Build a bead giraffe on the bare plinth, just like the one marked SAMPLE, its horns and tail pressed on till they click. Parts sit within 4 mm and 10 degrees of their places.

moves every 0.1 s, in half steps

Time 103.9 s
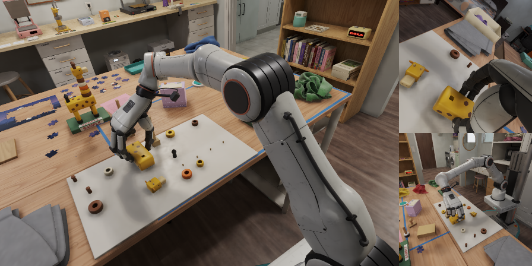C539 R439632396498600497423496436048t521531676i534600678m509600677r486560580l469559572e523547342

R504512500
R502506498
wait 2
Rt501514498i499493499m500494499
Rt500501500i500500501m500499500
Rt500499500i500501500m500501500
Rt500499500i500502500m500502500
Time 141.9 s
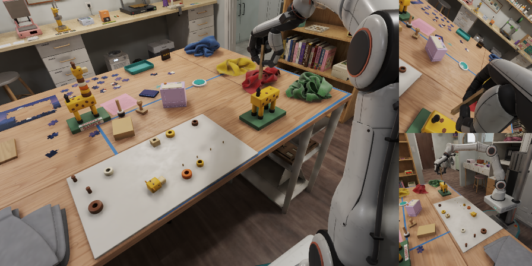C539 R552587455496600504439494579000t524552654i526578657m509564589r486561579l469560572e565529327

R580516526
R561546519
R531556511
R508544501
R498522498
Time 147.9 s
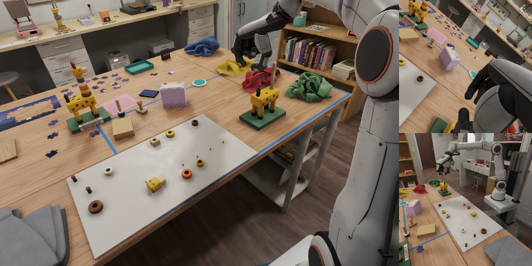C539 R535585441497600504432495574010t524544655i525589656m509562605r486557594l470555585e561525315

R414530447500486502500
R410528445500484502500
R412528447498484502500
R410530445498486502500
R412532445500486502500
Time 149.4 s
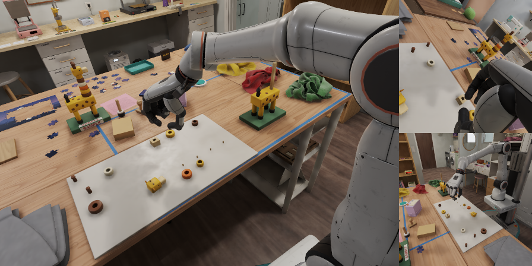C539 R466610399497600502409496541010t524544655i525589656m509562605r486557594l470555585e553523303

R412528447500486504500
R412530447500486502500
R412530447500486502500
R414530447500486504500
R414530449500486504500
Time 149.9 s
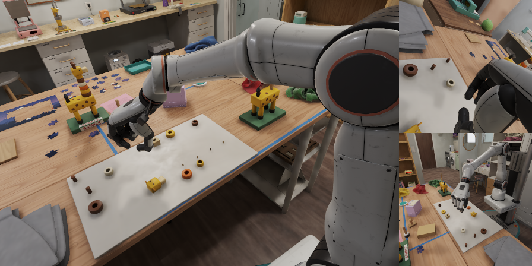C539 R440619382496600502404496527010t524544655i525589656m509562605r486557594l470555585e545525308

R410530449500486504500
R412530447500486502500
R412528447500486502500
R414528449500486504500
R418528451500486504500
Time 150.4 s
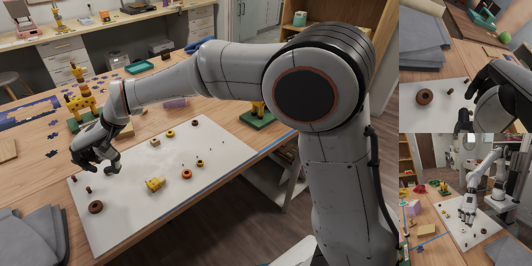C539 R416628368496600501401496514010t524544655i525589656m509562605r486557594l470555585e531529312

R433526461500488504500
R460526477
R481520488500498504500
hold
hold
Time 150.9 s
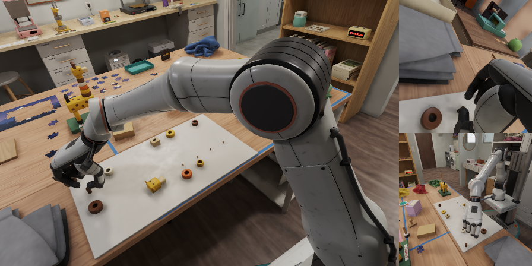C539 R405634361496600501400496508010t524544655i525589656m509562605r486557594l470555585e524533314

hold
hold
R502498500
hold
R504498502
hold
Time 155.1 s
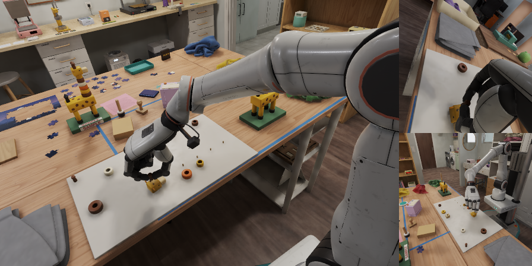C539 R456629363493600500402493482000t525551654i526578657m509564589r485561579l469560572e552523303

R506502500
hold
hold
R498512500502500500500
R496524500504500502500
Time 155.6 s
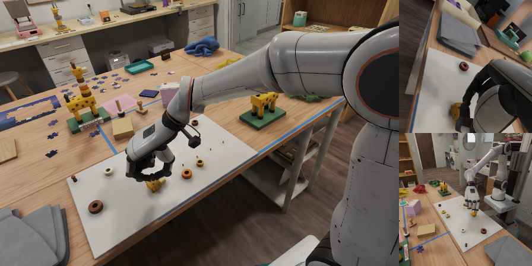C539 R457630363495600499402494482000t525551654i526578657m509564589r485561579l469560572e551523303

R498526500
R500518500
R502508500500500502500
hold
hold
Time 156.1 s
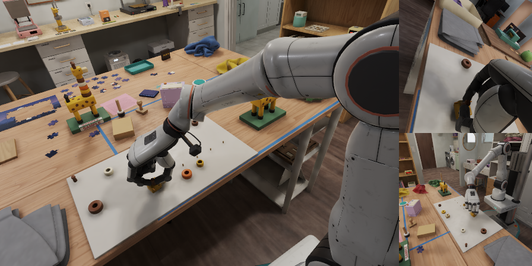C539 R456635363493600500402493481000t525551654i526578657m509564589r485561579l469560572e550524305

hold
R500506498t501510496i501491496
R500514498t501511495i501490495
R500520500
R502526500
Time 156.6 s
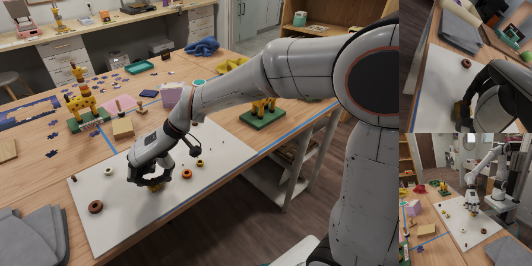C539 R456636363493600501402493481000t524551654i526578656m509564589r485561579l469560572e550524305

R502526498i502491496
R502522498
R502512498
R502502498
R500494498
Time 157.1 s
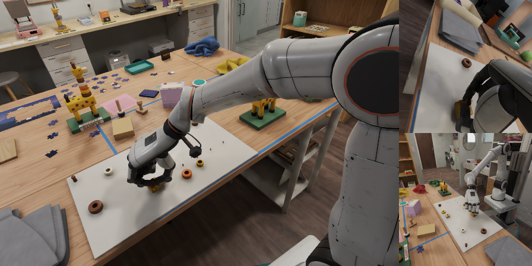C539 R456636363493600501402493481000t524551653i527578655m509564589r485561579l469560572e550524305

R500488498
R502488500
R502492500
hold
hold
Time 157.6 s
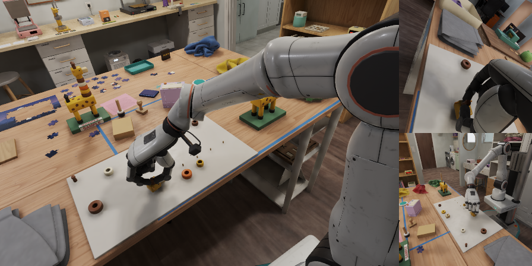C539 R456635363493600500402493481000t524552654i527578656m509564589r485561579l469560572e550524304

R502502500
R502508500
hold
hold
hold
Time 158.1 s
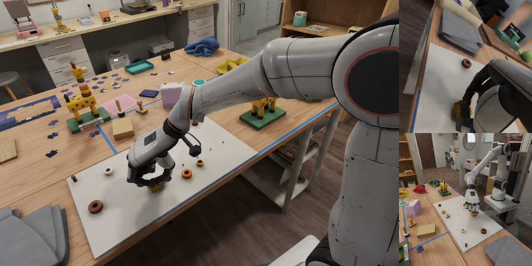C539 R456636363493600500402493481000t524552654i527578656m509564589r485561579l469560572e550524305

Rt501506498i501495498
Rt501500500i500499500
Rt500499500i500501500
Rt500498500i500502500
Rt500498499i500502499
Rt500497500i500503500
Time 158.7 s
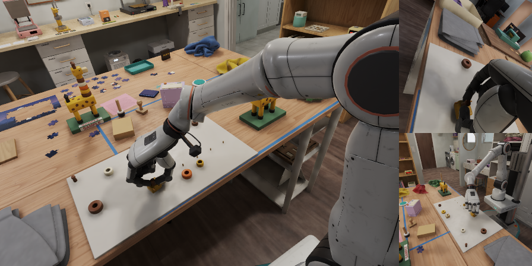C539 R456636363493600500402493481002t524549654i527581656m509564589r485561579l469560572e550524305

Rt500494500i498508500m500498506r500497504l501498504
Rt500496500m500499508r501496505l500498504
Rt500498500m500500508r500498508l501497508
Rm499500508r500499505l500499505
R500488500m499499507r500500504l500500504
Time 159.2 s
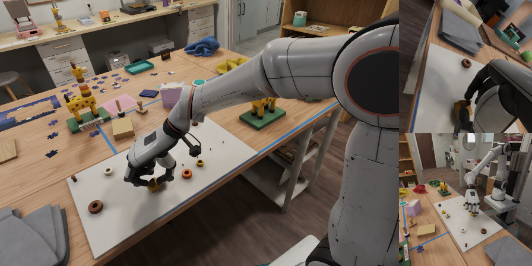C539 R456636363493600500402493481010t524544654i525589656m509562601r486557588l469556580e550524305

R500470500m500499505r500500503l501500502
R488450501m500500503r500500503l501500502
R463434505r500500503l501500502
R435446511r500500503l500500502
R409474515m500500501l500499502
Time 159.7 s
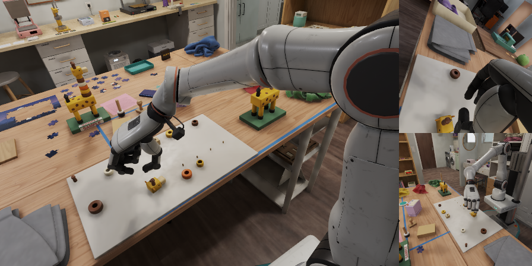C539 R445623365493600500402494481009t524544654i525589657m509562605r486557593l469556584e549524305

R394500516
R392512517l501499501
R392516517500500502500
R392516517500500502500
R392516517
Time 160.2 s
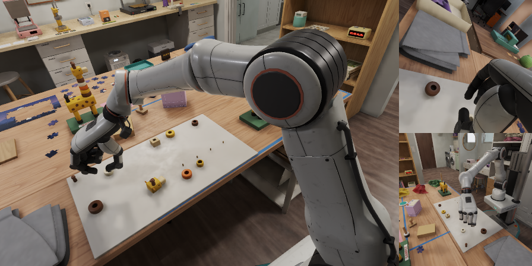C539 R416627369496600499402496481009t524544654i525589657m509561605r486557594l470555585e529532318

R392516517
R396516518
R398514516500500504500
R417516513
R447522508
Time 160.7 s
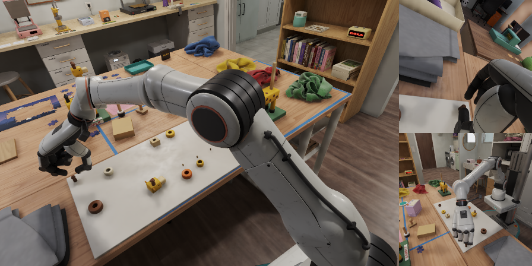C539 R390632373497600498402496481009t524544654i525589657m509561605r486557594l470555585e509548328

R473518506
hold
hold
hold
R500506506
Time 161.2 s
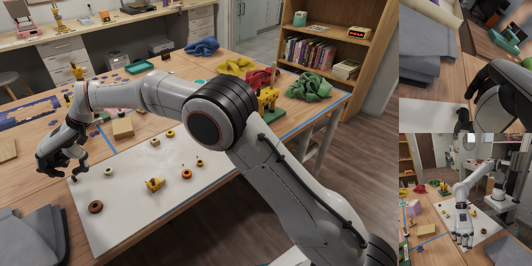C539 R387634374495600499402495481009t524544654i525589657m509561605r486557594l470555585e506550329

R497514512500502502500
R497528512
R500534506
R502532500
R502522500
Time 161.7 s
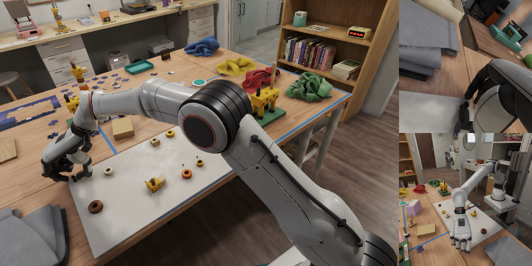C539 R387642376494600499402494482009t524544654i525589657m509561605r486557594l470555585e505553331

R502508500
hold
hold
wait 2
Rt500505500i500495500
hold
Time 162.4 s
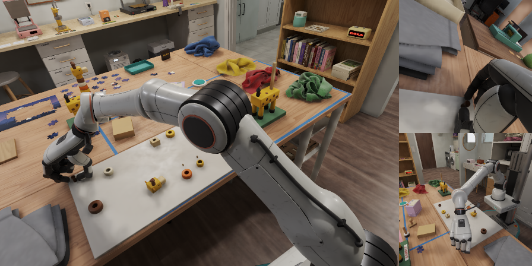C539 R387643376494600499402494482005t524547654i525587657m509561605r486557594l470555585e504554331

Ri500495500
Rt501502500i501495500
Rt501502500i501495500
Rt500503500i500495500
Rt500504500i501495500
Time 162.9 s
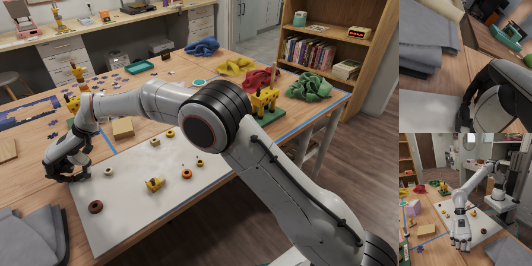C539 R387642376494600499402494482000t524551655i526580658m509561605r486557594l470555585e504554331

Rt500500499i500498498
Rt501502498i501496497m500500497r500500497l500501497
Rt501505497i501494496m500499495r500500496l501500496
R502490500r500500496l501501496
R502480500t501507498i501494498m500500495r500500496l501501496
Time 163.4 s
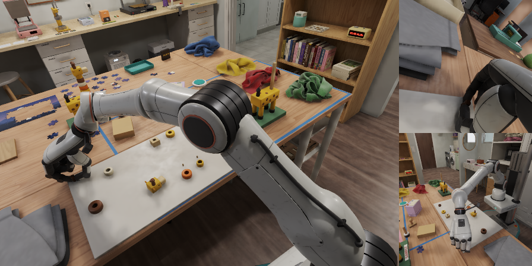C539 R387642376494600499402494482000t525551654i526579656m509561600r486557589l470556581e504554331

R516468497502496500500m500500495r500500496l501501496
R539460493502492500500m500500496r500501496l500501497
R567460489500486500500m500500496r500501496l500501497
R589474485498480500500t500506497m500500496r500501496l500501497
R606486482498476498500m500500496r499501496l500501497
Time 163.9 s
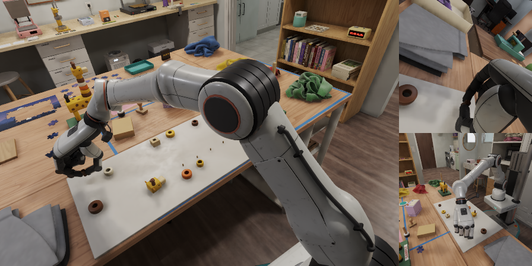C539 R402634373493600499405493470000t525552654i526579657m509561593r486558583l470558575e514544328

R608488483498476498500i501494497m500501497l500501497
R608488483498474496500m500502498r499502498
R608488483498474496500
R608488483498476496500m500502498r500502499l500501499
R610488483498476496500
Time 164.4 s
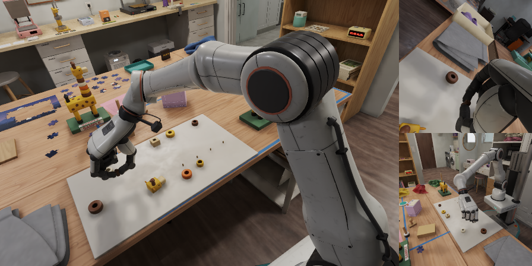C539 R431630369493600499414493449000t524552654i526579657m509564589r486560580l469560572e529534323

R606488482498474496500
R602490482496476494500
R583496485496480494500
R557506491498486496500
R530510496498492496500
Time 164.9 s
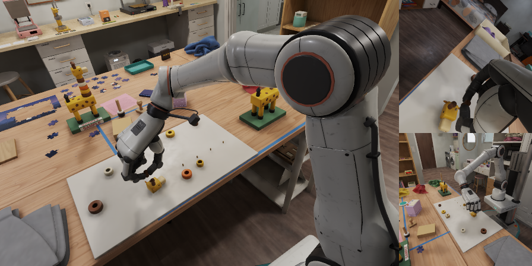C539 R452630366494600498424494435000t524552654i526579657m509564589r486561580l469560572e539529318

R512504497
R504500498
hold
R502500500498500498500
hold
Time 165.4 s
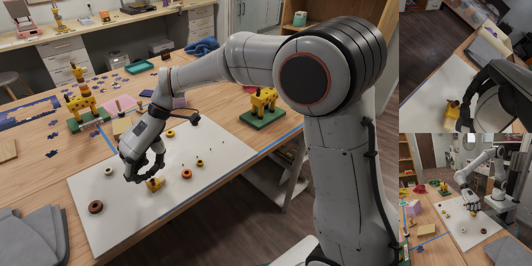C539 R453630365496600497425495435000t524552654i526579657m509564589r486561580l469560572e538529319

hold
R500510498500500504500
R500522498500500506500
R502524500
R502516500
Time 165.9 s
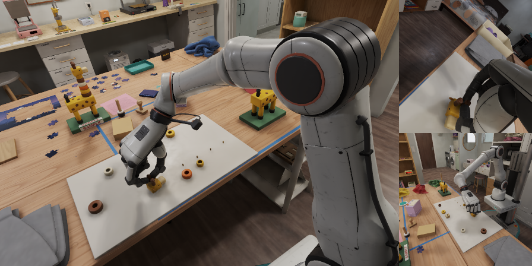C539 R453635365493600496425493435000t524552654i526579657m509564589r486561580l469560572e538530320

hold
R502500498
hold
R502498500
R502498500500500502500t502507497i501493496
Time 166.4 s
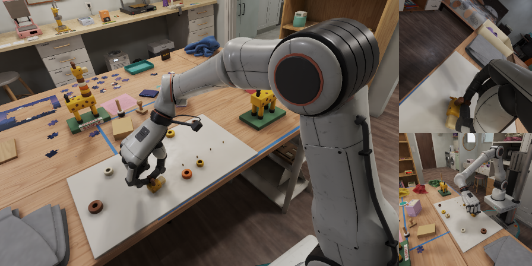C539 R453635365493600496425492435000t524552654i526579657m509564589r486561580l469560572e537530321

R502506500t502510496i501490495
R502514500
R502520500t502511495i502490495
R502526500t502511496
R502526498
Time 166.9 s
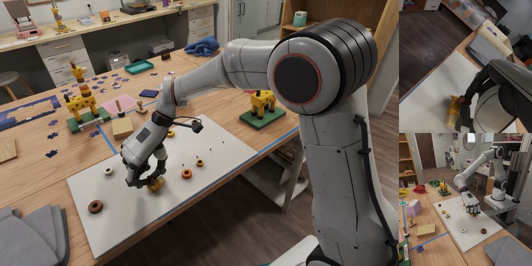C539 R453637366492600496425492435000t525552653i526579655m509564589r486561580l469560572e537530321

R504522498t501511497i502489496
R502512498
R502502498
R502494498
R502488498
R502488500
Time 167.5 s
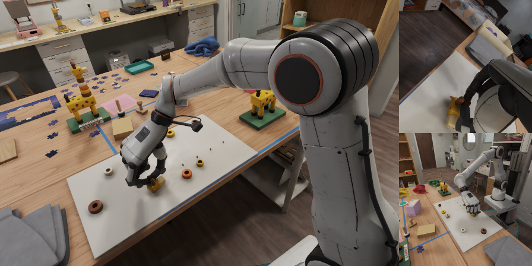C539 R453636365493600496425492435000t524552654i526578657m509564589r486561580l469560572e538530321

hold
hold
hold
R502504498
R502508498
